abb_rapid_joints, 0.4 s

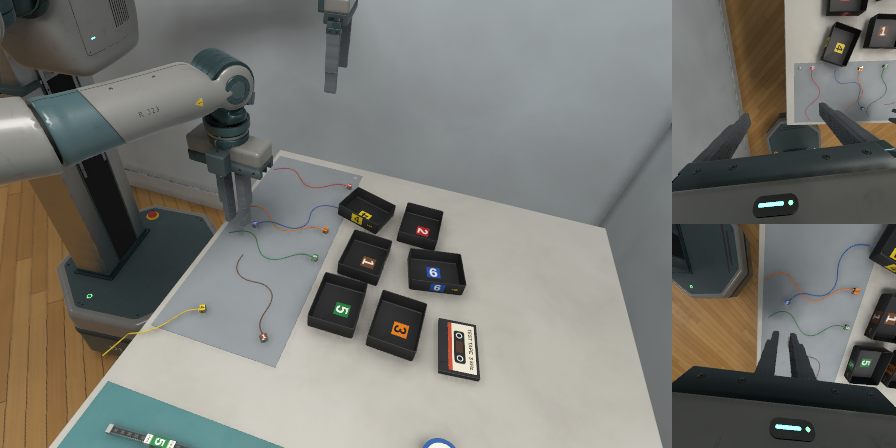R joints 79 59 -82 115 84 -91 -25, 534 -334 882, -1 0 -100, 99 -16 -1, 19. L joints 96 14 -82 82 -86 100 -111, 644 9 1027, 0 0 -100, 0 -100 0, 128. Torso joints 669. Camera 779 -852 1397, -9 72 -69, 98 19 7
T_ROB_R: MoveAbsJ [79.0,59.3,-82.0,115.1,84.5,-91.1,-25.4], vmax, fine, tool0;
T_ROB_R: g_MoveTo 19.5;
T_ROB_L: MoveAbsJ [95.5,13.6,-82.2,82.1,-86.0,99.7,-110.7], vmax, fine, tool0;
T_ROB_L: g_MoveTo 128.0;
Set_torso [668.9];

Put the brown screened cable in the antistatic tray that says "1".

T_ROB_R: MoveAbsJ [77.7,57.8,-82.7,113.9,82.6,-89.9,-29.6], vmax, fine, tool0;
T_ROB_R: g_MoveTo 19.6;
